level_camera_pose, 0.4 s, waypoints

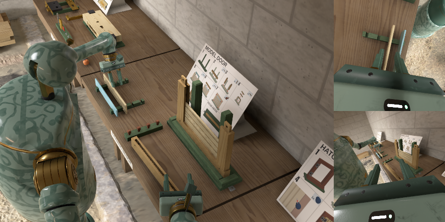R 33 903 756, -5 16 99, 100 1 5, 54. L -240 1200 1602, 20 91 -37, -88 0 -47, 30. Base. Camera 1323, 0 65 76, 100 0 0
R508726439495516599600501505054 L440800650520591463412500453030 B500500500

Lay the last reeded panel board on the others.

L439802652519591464412500453030
